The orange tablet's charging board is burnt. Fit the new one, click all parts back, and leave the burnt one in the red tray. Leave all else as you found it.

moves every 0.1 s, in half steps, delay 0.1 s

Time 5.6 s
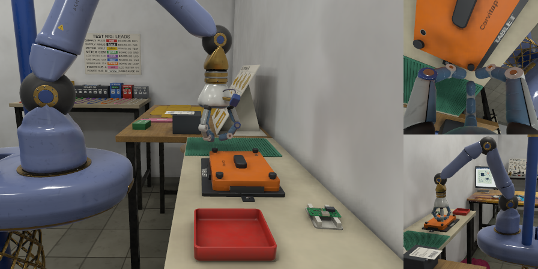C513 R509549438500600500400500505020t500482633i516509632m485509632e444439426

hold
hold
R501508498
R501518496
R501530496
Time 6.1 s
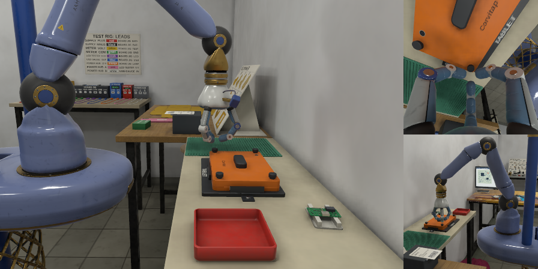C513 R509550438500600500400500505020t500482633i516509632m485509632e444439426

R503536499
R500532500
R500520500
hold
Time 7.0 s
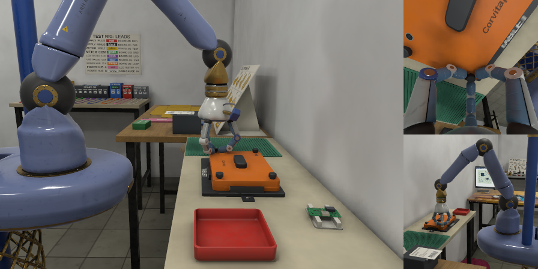C513 R509557437500600500400500505017t500484632i514508632m486508632e449441427

Rt500499500i499500500m501500500
Rt500504497i494497496m506496496
Rt500508494i488494491m512493491
Rt500512491i485491487m515491487
Rt500511492i486492488
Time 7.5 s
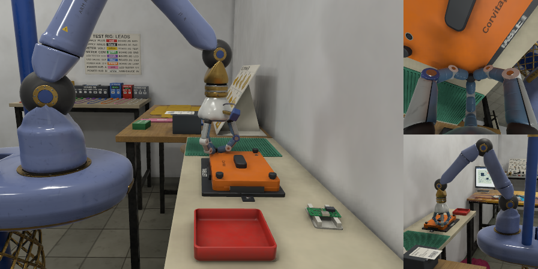C513 R509557437500600500400500505011t500487632i512507632m488507632e449441427

Rt500510493i487492490m514492489
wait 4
R501498498
R501496498
hold
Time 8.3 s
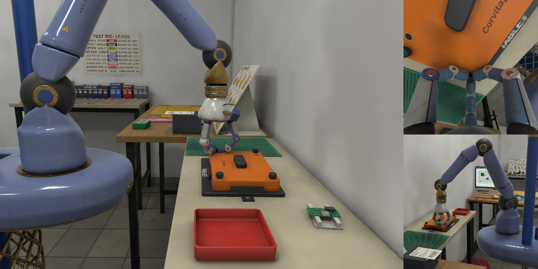C513 R509557437500600500400500505010t500487631i511506631m489507631e449441427

hold
hold
R500496500500520500500
R500494500500546500500
R500494500500574500500
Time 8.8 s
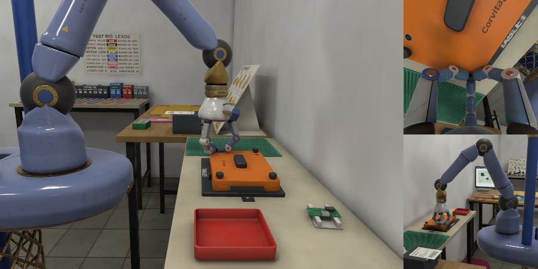C513 R509557437500600500401500514010t500487631i511506631m489507631e449441428

R500496500500594500500
R500498500500604500500m513490490
R500498500500606500500e493502523
R500498500500608500500
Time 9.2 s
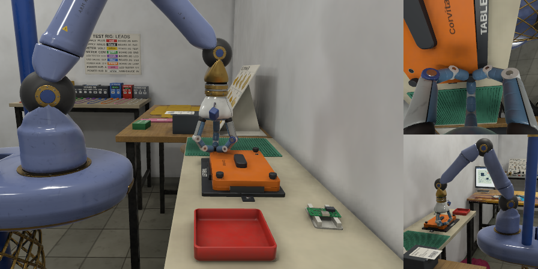C513 R509556437500600500425500566010t500487631i512506631m489507631e448441430

R500496500500606500500
R501496498500606500500
R500498500500606500500
R500498500500608500500
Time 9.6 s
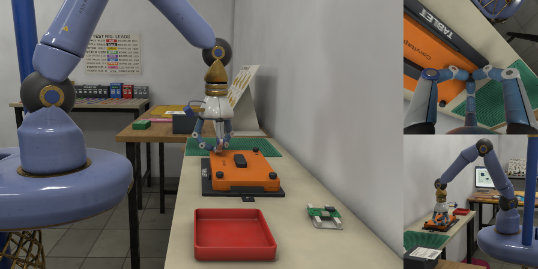C513 R509556437500600500492500600010t500487631i512506631m489507632e447441434

R500498500500606500500e494502525
R500496500500606500500
R500496500500606500500
R500498500503606499500
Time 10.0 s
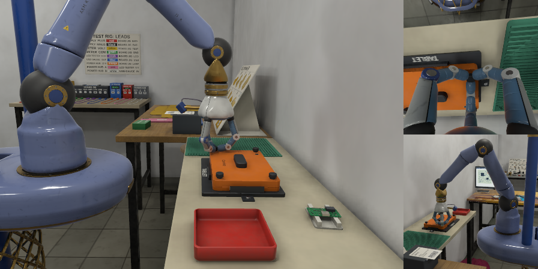C513 R509556437500600500564500577010t500487632i512505631m489506632e446442438

R500498500503606499500e493506527
R500498500500606500500
R500496500500606500500i486494490m513491489
R500496500500606500500
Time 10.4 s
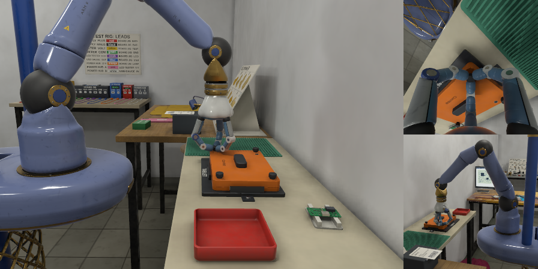C513 R509556437500600500600500502010t500487632i512505631m489506632e445444445

R500496500500606500500
R500498500500606500500e494516538
R500498500502606501500
R500496500500606500500
